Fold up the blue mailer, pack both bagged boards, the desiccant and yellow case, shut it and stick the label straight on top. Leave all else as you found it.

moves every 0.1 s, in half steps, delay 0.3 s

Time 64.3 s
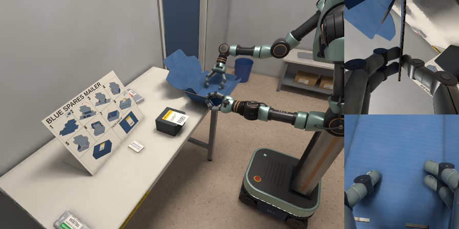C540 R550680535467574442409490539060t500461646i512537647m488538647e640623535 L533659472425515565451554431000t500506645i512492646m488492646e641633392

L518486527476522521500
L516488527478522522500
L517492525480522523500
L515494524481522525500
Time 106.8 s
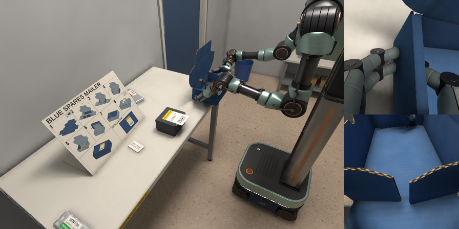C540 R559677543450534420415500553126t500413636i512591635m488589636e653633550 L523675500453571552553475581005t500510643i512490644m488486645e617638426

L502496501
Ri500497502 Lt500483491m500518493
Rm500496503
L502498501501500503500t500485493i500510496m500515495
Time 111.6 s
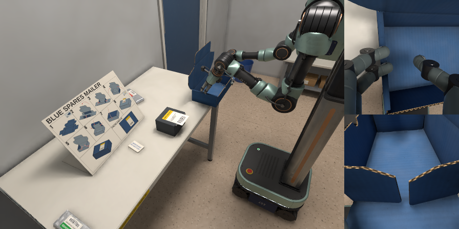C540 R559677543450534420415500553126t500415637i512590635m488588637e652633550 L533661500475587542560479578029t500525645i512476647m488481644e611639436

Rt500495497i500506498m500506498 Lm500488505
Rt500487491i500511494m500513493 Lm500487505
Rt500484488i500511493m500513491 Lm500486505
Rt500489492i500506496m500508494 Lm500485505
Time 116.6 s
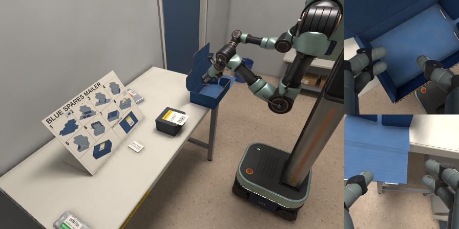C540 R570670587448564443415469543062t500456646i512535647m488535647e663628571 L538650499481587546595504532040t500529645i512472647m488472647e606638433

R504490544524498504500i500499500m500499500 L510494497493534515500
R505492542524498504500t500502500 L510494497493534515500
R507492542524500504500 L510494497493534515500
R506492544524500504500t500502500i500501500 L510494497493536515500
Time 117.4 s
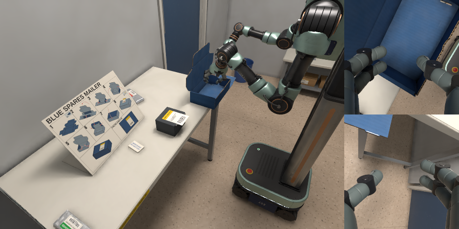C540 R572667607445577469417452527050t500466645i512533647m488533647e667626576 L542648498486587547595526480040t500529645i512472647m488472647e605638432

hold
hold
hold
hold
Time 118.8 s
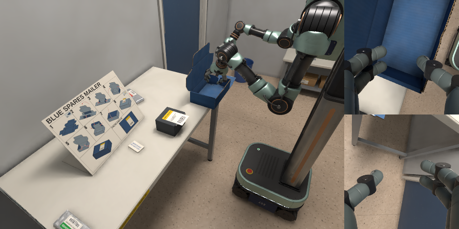C540 R573667610444578473417450525050t500466645i512533647m488533647e668626576 L542648498487588546592528472040t500529645i512472647m488472647e605638431

B475540478
B471547474
B468552471
B467554469
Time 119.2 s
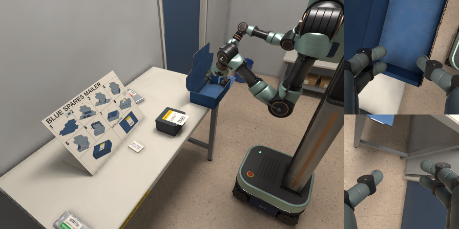C540 R579667602443578475418450528050t500466645i512533647m488533647e673626561 L543648491489588547591528468040t500529645i512472647m488472647e603638419

B468553470
B469552470
B470549472
B473544475
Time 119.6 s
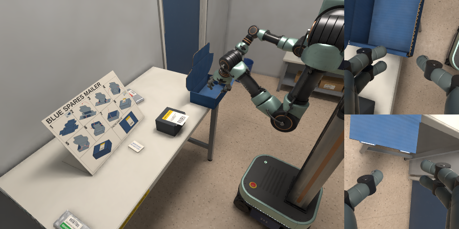C540 R591666578441578481422450536050t500466645i512533647m488533647e680626532 L544648472494588548587528460040t500529645i512472647m488472647e597638398

B477537479
B483528484
B489518490
B495507496
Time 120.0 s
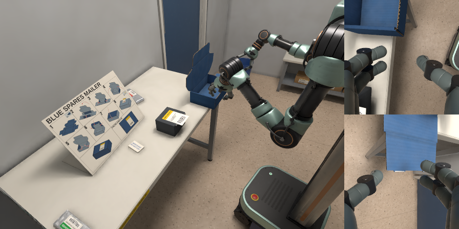C540 R598666562440579485424450542050t500466645i512533647m488533647e684626508 L544648459497588548584528454040t500529645i512472647m488472647e591638380

hold
hold
hold
hold
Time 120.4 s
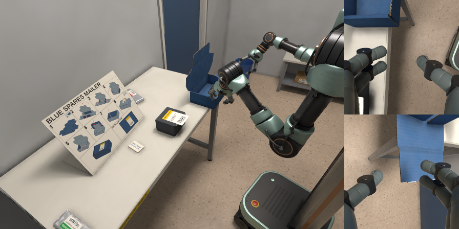C540 R600666556440579487425450544050t500466645i512533647m488533647e684626502 L543648455499588548583528452040t500529645i512472647m488472647e589638376

hold
hold
hold
hold
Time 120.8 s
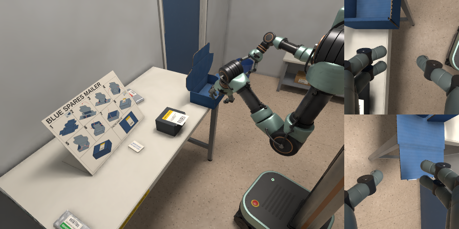C540 R600667557439578487425450544050t500466645i512533647m488533647e685626502 L544648455499588548583528452040t500529645i512472647m488472647e590638376

R482486496504502501500 L493502540499506496500
R463472490508504501500 L484506579499512491500
R455468491509506499500 L480506597498516489500
R456468492508506501500 L480506597498516489500
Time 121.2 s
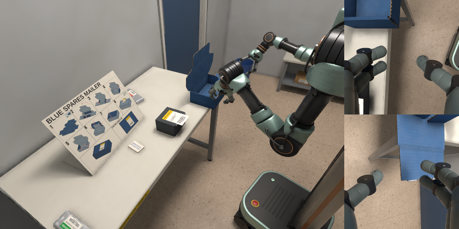C540 R600667557440579487425450544050t500466645i512533647m488533647e684626502 L543649456499588548583528451040t500529645i512472647m488472647e589638380

R457466490508506501500 L482506595499516489500
R458466488508506501500 L483506594499514489500
R458466488510506501500 L483512594499514489500
R458470488508506501500 L485522588501512490500
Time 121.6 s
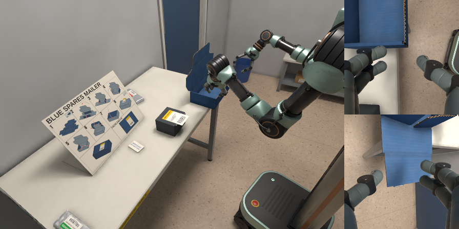C540 R589659555439579495428447544050t500466645i512533647m488533647e676627499 L539651480514588545578518440040t500529645i512472647m488472647e582632402

R457470490508506501500 L489542575500508494500
R457468490508504501500 L496562562501506496500
R456470492508504501500 L502578545
R454474493506504500500 L504586531
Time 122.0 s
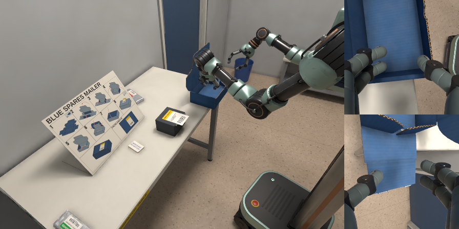C540 R579653554438579503430443543050t500466645i512533647m488533647e667628495 L536657500525587542573512432040t500529645i512472647m488472647e574622417

R451480494504502499500 L503580516
R451484496 L501566503
R450486498 L501548498
R449488500 L501532496
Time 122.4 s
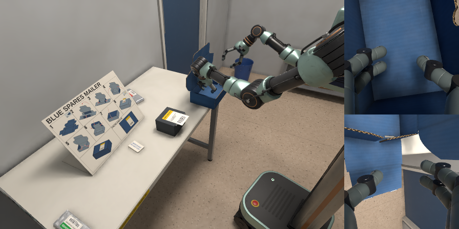C540 R569647553439579508431442542050t500466645i512533647m488533647e657626493 L537674508527587542572511431040t500529645i512472647m488472647e571618421

R461492504 L501516496
R471498511
R476502515 Lt500501501
R480500514
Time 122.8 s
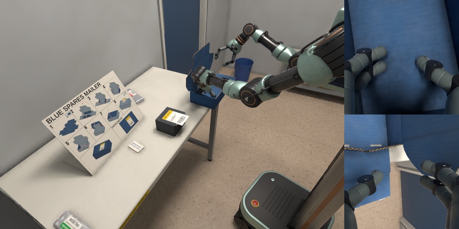C540 R558645553439579509431441542050t500466645i512533647m488533647e648621493 L537680508527586543572512432039t500528645i512472647m488472647e570617421

R500498500 L499514496t500501502
R525500487 Lt500501502
R556508485 Lt500501502
R578516488
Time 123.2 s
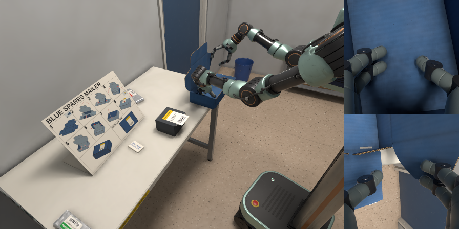C540 R555645555439579509431442542050t500466645i512533647m488533647e645618495 L537680508527586543572511432039t500528644i512472647m488472647e570617421

R593524494
R596528497 Lt500502501
R600530498500500500500
R594528498
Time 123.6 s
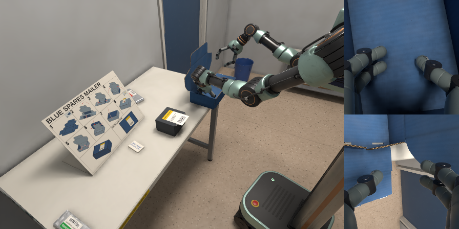C540 R571649552439578509431441542050t500466645i512533647m488533647e659627492 L537680508527586543572511432039t500528645i512472647m488472647e570617421

R556516498
R517504499
Lt500503501
hold
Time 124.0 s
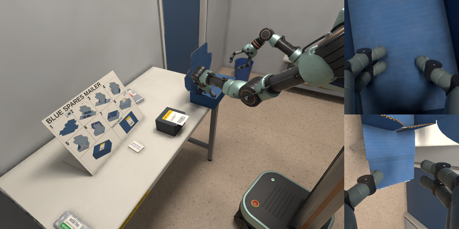C540 R590654552438578509431441542050t500466645i512533647m488533647e679631492 L537680508527586542572511432039t500528645i512472647m488472647e570617421

hold
hold
hold
R497500501
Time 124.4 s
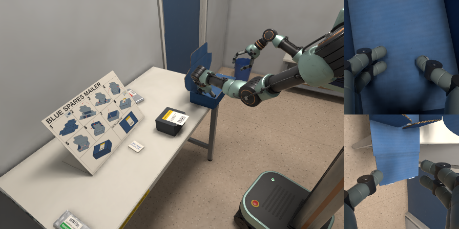C540 R590654552439578509431441542050t500466645i512533647m488533647e679631492 L537680508527586542572511432040t500529645i512472647m488472647e570617422

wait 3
R500500500500502500500
R501504504500504500500
R501512511502510501500 Lt500503502
R501522517502518501500
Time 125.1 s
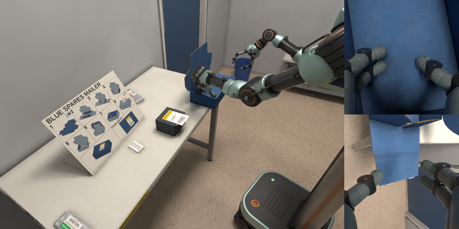C540 R590654552439578509431441542050t500466645i512533647m488533647e679631492 L537680508527586543572511432040t500529645i512472647m488472647e570617422

R503530522502524501500
R507536530504530501500
R509544535507536504500
R513548536509538505500
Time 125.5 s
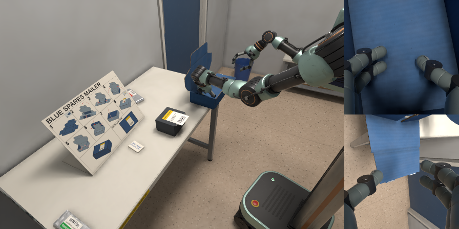C540 R590658555440578516436440549050t500466645i512533647m488533647e679632490 L537680508527586543572511432040t500529646i512472647m488472647e570617422

R516550533511538506500
R521550532514540509500 Lt500503501
R521548526517538512500
R521546520521534513500
